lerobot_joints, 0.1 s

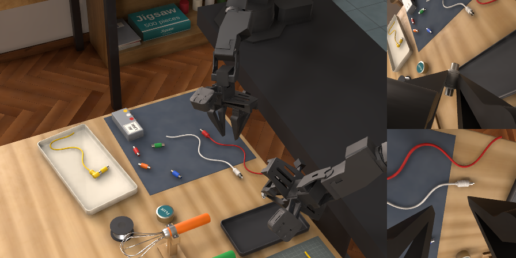R joints 55 29 93 12 43 19, 328 -39 843, 4 31 -95, -48 84 25, 36. L joints 28 2 134 76 28 7, 357 205 899, 26 -66 -71, -59 48 -65, 10. Camera 855 951 1876, -30 -68 -67, -93 38 3
{"right_j1.pos": 54.8, "right_j2.pos": 28.6, "right_j3.pos": 93.1, "right_j4.pos": 12.4, "right_j5.pos": 42.9, "right_j6.pos": 18.6, "right_grip.pos": 55, "left_j1.pos": 28.2, "left_j2.pos": 1.6, "left_j3.pos": 133.9, "left_j4.pos": 75.7, "left_j5.pos": 28.1, "left_j6.pos": 6.8, "left_grip.pos": 16}

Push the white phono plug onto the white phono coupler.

{"right_j1.pos": 54.5, "right_j2.pos": 29.2, "right_j3.pos": 92.7, "right_j4.pos": 14.3, "right_j5.pos": 42.9, "right_j6.pos": 25.0, "right_grip.pos": 55, "left_j1.pos": 28.2, "left_j2.pos": 1.6, "left_j3.pos": 133.9, "left_j4.pos": 75.7, "left_j5.pos": 28.1, "left_j6.pos": 6.8, "left_grip.pos": 8}
